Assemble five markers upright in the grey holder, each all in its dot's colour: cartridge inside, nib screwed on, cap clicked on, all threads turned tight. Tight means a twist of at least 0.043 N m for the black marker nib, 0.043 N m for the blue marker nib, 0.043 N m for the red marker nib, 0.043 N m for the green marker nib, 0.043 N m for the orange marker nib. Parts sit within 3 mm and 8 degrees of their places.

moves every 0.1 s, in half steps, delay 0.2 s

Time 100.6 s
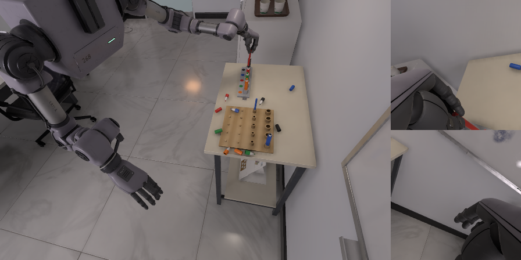C550 R440659323500600500589500454096t515488623i526605624m505606625r484606622l460602603e361649374 L557659515499600500415499447000t515458624i521443625m505445625r488458557l472460551e459618531

L501508502497500497500
L500514504494500496500
L500510504496500495500
hold
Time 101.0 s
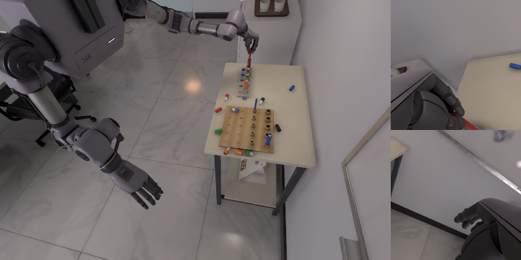C550 R441659323500600500589500454096t515488623i526605624m505606625r484606622l460602603e361649374 L558660515501600498415500447000t515458624i521443625m505445625r488458556l472460551e458617532

hold
L499502498
L499504498
L500508500t501486495i499510496m500507497r500499499l500499500
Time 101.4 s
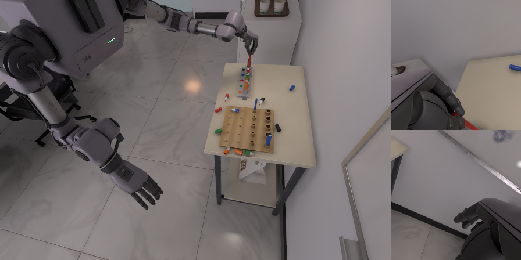C550 R440659323500600500589500454096t515488623i526605624m505606625r484606622l460602603e361649374 L558660515503600497415501447000t515458624i521443625m505445625r488458556l472460551e458617533

L500510500
L500512500
L498512501
L496516500499500503500
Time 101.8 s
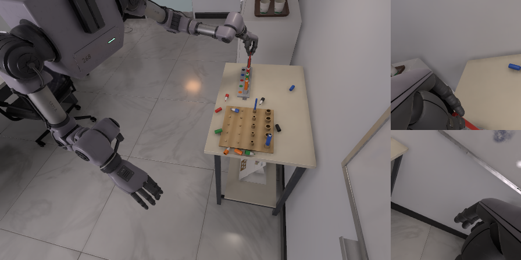C550 R441659323500600500589500454096t515488623i526605624m505606625r484606622l460602603e361649374 L558662515503600497415501447000t515459624i521444625m505445625r488457556l472460551e457618532

L494518500
L495518498499498503500
L495516498
hold
